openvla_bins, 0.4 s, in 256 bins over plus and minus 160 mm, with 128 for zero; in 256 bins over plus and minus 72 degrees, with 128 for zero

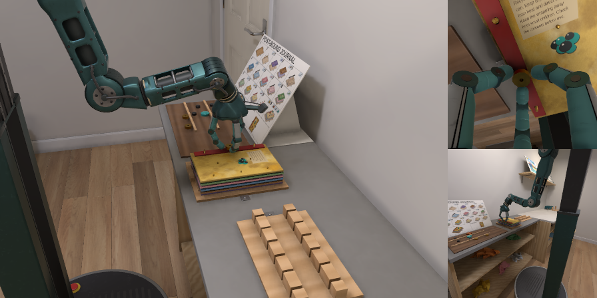R 16 -12 1148, 0 88 48, -60 38 -70, 28, tips 0 -23 152, 19 11 152, -19 11 152. Base. Camera 630, 0 -87 -49

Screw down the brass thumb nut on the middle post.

128 128 128 128 50 84 36 128 132 128 124 126 129 133 125 128 128 128 128
